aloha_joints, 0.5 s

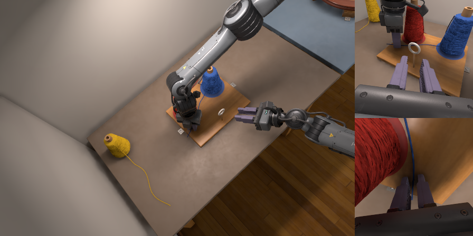R joints 58 16 -62 19 -61 -21 37, 605 -295 31, 5 5 -100, -66 75 0, 17. L joints 53 10 -119 82 28 -23 -126, 442 -180 121, 53 -76 -37, -84 -51 -16, 26. Torso joints 519. Base. Camera 734 125 1056, -9 -43 -90, -81 56 -19
[0.926, 0.177, -2.071, 1.426, 0.496, -0.398, -2.193, 0.28, 1.011, 0.275, -1.090, 0.326, -1.068, -0.371, 0.645, 0.19, 0.519, 0.000, 0.000, 0.000]

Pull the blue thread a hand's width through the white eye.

[0.937, 0.179, -2.067, 1.435, 0.466, -0.402, -2.182, 0.28, 1.003, 0.302, -1.089, 0.380, -1.080, -0.382, 0.673, 0.00, 0.519, 0.000, 0.000, 0.000]
